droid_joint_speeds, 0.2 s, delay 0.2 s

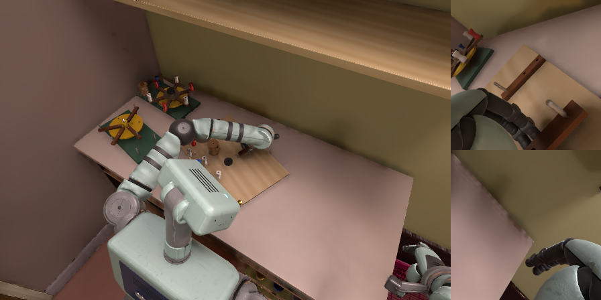R joints -66 88 134 104 156 -123 59, 325 -457 331, 0 0 -100, 100 0 0, 81, tips 13 -10 103, 18 89 104, 3 90 105. L joints 122 31 -101 69 125 -119 168, 646 91 37, 0 0 -100, -38 -92 0, 13, tips 13 -25 105, 20 -50 105, 6 -50 105. Torso joints 112. Base. Camera 25 -220 919, 51 35 -79, 53 -84 -3

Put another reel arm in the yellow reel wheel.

[-0.01, 0.01, 0.03, -0.01, 0.01, -0.02, 0.02, 0.00, 0.000, 0.000, 0.000, 0.000, 0.000, 0.000, 0.000, 0.000, 0.000, 0.05, 0.75, 0.14, 0.77, -0.11, -0.11, -0.03, 1.00, 0.000, 0.000, 0.000, 0.000, 0.000, 0.000, 0.000, 0.000, 0.000, -0.003, 0.000, 0.000, 0.00]
